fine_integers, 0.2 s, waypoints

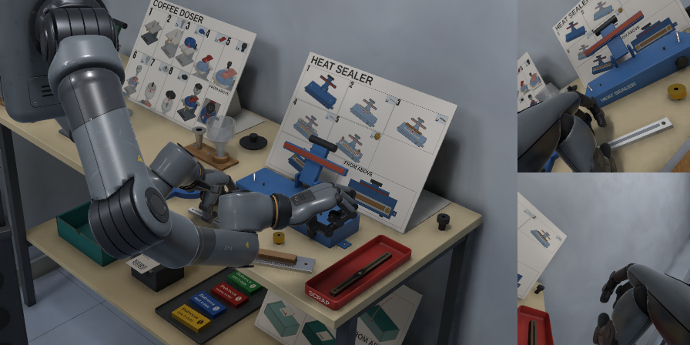R 520 -289 167, 70 -11 -71, 70 -10 71, 6, tips 17 30 107, 25 62 109, 6 44 75, -13 41 66. L 386 15 36, 12 4 -99, -79 -60 -13, 13, tips 18 -26 107, 26 -67 109, 6 -44 75, -13 -40 67. Base. Camera -170 -1378 1001, 37 79 -50, 91 -41 2
52028,-28886,16663,18667,16072,6628,636,1698,3002,10731,2529,6181,10934,560,4394,7502,-1315,4062,6628,38631,1492,3623,-27259,13533,-1414,1324,1764,-2555,10717,2578,-6690,10909,560,-4368,7507,-1310,-4025,6673,0,0,0

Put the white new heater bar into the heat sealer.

52033,-28897,16577,18671,16068,6637,629,1692,3013,10730,2492,6191,10930,560,4396,7513,-1334,4060,6639,38869,1440,1073,-27185,13711,-1413,1286,1743,-2513,10749,2519,-6739,10857,560,-4349,7549,-1310,-4023,6607,24,-2,0
